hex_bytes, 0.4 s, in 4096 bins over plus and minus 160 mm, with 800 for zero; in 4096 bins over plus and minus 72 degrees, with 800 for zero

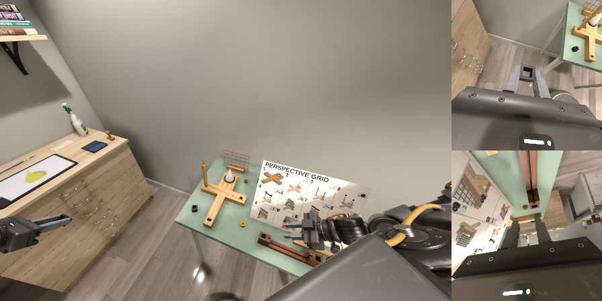R 243 620 261, -69 67 27, -36 0 -93, 32. L -547 495 241, 23 70 68, 95 0 -32, 26. Base. Head -23 39. Camera 1522, 0 63 78, 100 0 0

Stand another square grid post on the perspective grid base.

BC77B153080D83C80EB5F800800800800800800FCC800800800800800
